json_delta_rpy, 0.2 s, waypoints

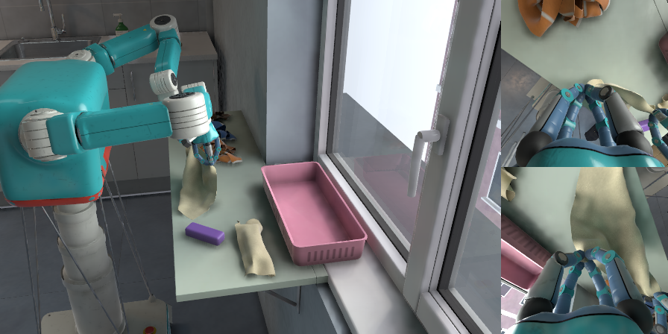R 429 -35 131, 16 0 -99, -11 99 -2, 1, tips 0 -8 123, 10 0 123, 0 6 121, -5 0 123. L 368 126 132, 27 0 -96, 96 -1 27, 0, tips 0 5 123, 5 0 125, 0 -6 125, -9 0 125. Base. Camera 335 -1285 768, 15 87 -47, 98 -18 -1

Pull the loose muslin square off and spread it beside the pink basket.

{"right": {"position": {"x": -4.8, "y": -25.4, "z": 64.9}, "rotation": {"roll": 0.3, "pitch": -2.5, "yaw": -2.9}, "grip": 0.00, "thumb": {"thumb_x": 0.0, "thumb_y": 23.1, "thumb_z": -16.2}, "index": {"index_x": -30.9, "index_y": 0.0, "index_z": -23.9}, "middle": {"middle_x": 0.0, "middle_y": -25.8, "middle_z": -21.3}, "ring": {"ring_x": 30.1, "ring_y": 0.0, "ring_z": -26.2}}, "left": {"position": {"x": 25.7, "y": -3.3, "z": 59.9}, "rotation": {"roll": -0.1, "pitch": -2.8, "yaw": -0.1}, "thumb": {"thumb_x": 0.0, "thumb_y": -22.7, "thumb_z": -17.1}, "index": {"index_x": -33.4, "index_y": 0.0, "index_z": -30.2}, "middle": {"middle_x": 0.0, "middle_y": 35.2, "middle_z": -29.1}, "ring": {"ring_x": 34.3, "ring_y": 0.0, "ring_z": -28.7}}, "base": {"forward": -0.1, "left": 0.0, "turn_left": 0.0}}
